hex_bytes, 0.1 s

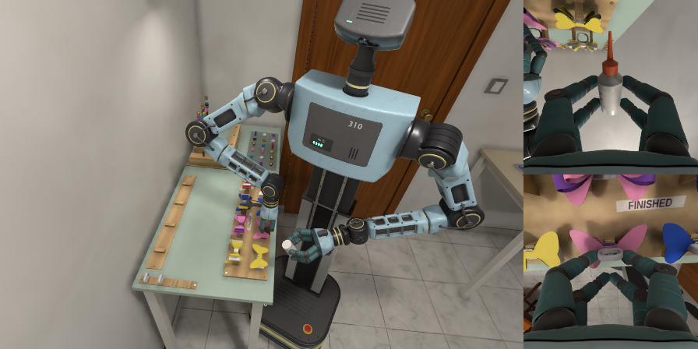R 85 896 733, 0 100 -1, 13 1 99, 30, tips 18 -23 131, 19 23 131, -19 4 131, -19 -8 131. L 156 794 560, -94 31 -15, 16 0 -99, 27, tips 19 21 131, 19 -22 131, -19 -22 131, -19 21 131. Base. Camera 963, 4 65 76, 100 -7 0

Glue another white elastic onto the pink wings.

800800800800800800DCB8007EE80780082080780081E8118007E680F800800800800800800E35800800800800800800800800800800800800800800800
